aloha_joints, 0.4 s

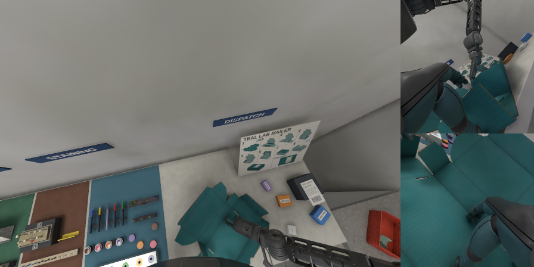R joints -15 70 -72 121 -32 -17 46, 72 -191 15, -1 1 -100, 40 91 0, 88, tips 14 -5 125, 23 100 125, 8 96 123, -10 41 65. L joints -35 10 -90 57 -127 -90 110, -110 -59 55, 73 -18 -66, -54 46 -71, 96, tips 18 12 123, 23 -104 125, 6 -104 126, -10 -40 66. Torso joints 570. Base. Head 0 66. Camera 219 0 861, 41 0 -91, 0 -100 0
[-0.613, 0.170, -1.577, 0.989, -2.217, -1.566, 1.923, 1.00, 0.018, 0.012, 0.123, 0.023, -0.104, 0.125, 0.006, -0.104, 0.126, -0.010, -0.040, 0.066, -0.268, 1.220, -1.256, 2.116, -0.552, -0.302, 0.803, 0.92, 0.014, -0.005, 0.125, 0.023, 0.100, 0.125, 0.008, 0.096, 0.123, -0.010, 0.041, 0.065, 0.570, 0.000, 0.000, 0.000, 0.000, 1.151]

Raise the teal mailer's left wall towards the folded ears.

[-0.628, 0.205, -1.562, 1.076, -2.245, -1.538, 1.884, 0.99, 0.019, 0.007, 0.123, 0.023, -0.104, 0.125, 0.006, -0.104, 0.126, -0.010, -0.040, 0.066, -0.239, 1.212, -1.282, 2.102, -0.506, -0.324, 0.772, 0.93, 0.015, -0.004, 0.125, 0.023, 0.100, 0.125, 0.006, 0.098, 0.125, -0.010, 0.040, 0.065, 0.568, 0.000, 0.000, 0.000, 0.000, 1.151]
